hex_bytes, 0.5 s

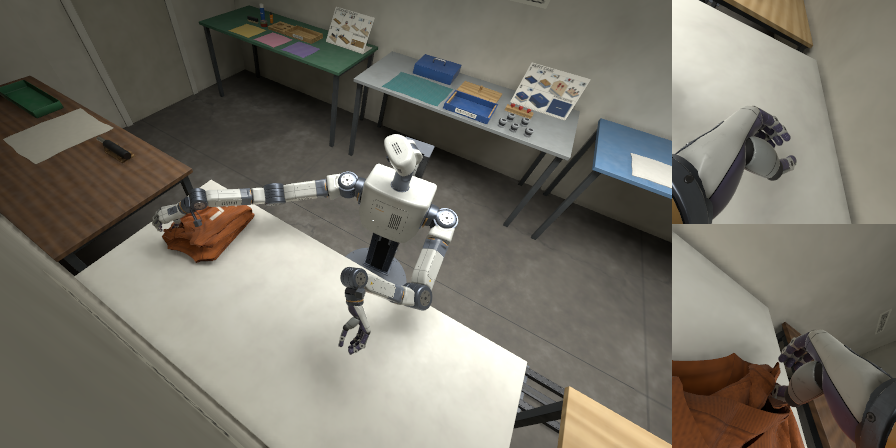R -673 1097 831, -42 90 7, -82 -35 -46, 35, tips 15 22 124, 21 72 125, 4 71 126, -13 72 122, -27 73 109. L 105 1008 311, -54 47 -69, -84 -37 40, 24, tips 15 -27 124, 21 -66 125, 4 -67 125, -12 -67 122, -28 -69 109. Base. Camera 1183, 5 77 63, 100 -7 0

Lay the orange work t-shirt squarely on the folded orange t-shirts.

7FD8118027C980780FA41800800800800800800800800800800800800800800800800800800800800800C02800800800800800800800800800800800800800800800800800800
